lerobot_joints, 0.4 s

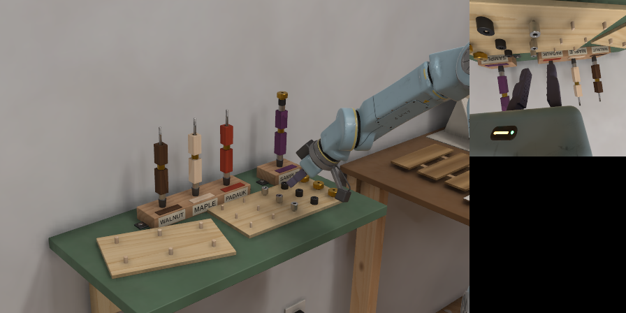R joints 52 41 43 103 -2 14 -49, 647 -152 967, 63 21 -75, -33 94 -1, 27. Torso joints 493. Base. Camera -317 831 1598, 70 -60 -39, -64 -77 1
{"j1.pos": 52.1, "j2.pos": 40.8, "j3.pos": 43.4, "j4.pos": 103.4, "j5.pos": -2.0, "j6.pos": 13.7, "j7.pos": -48.6, "grip.pos": 38, "t1.pos": 493.0, "forward.pos": 0.0, "left.pos": 0.0, "turn_left.pos": 0.0}

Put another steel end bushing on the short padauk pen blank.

{"j1.pos": 51.5, "j2.pos": 43.5, "j3.pos": 42.5, "j4.pos": 104.5, "j5.pos": -1.9, "j6.pos": 9.8, "j7.pos": -48.2, "grip.pos": 38, "t1.pos": 492.9, "forward.pos": 0.0, "left.pos": -0.1, "turn_left.pos": 0.0}
